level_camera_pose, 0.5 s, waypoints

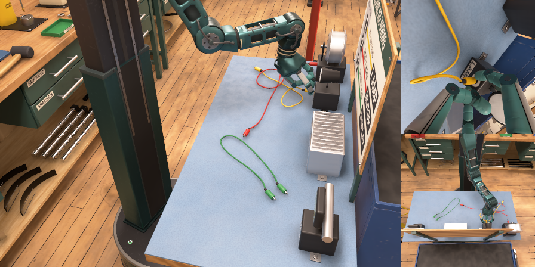R 323 727 1085, 55 82 -16, 79 -57 -23, 34, tips 0 28 103, 20 12 148, -20 12 148. Base. Camera 779, -4 64 77, 100 6 0
R581682521555582484579443477034t500500500i500500500m500500500 B500500500

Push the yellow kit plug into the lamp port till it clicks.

R581682521555582484579443477032t500501503i499499504m502499504
